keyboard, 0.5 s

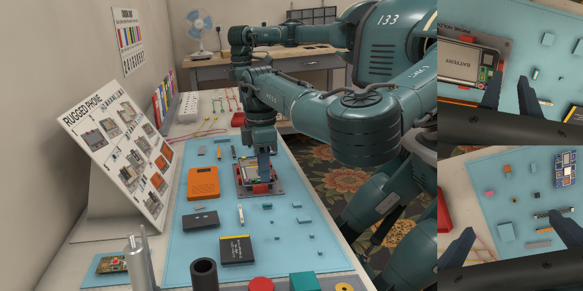R 59 275 1106, 0 100 0, 3 0 -100, 110. L 71 345 714, 0 100 0, 3 0 -100, 24. Base. Camera 408, -3 35 94, 100 9 0

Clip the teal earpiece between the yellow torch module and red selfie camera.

L> a1 f23 s43
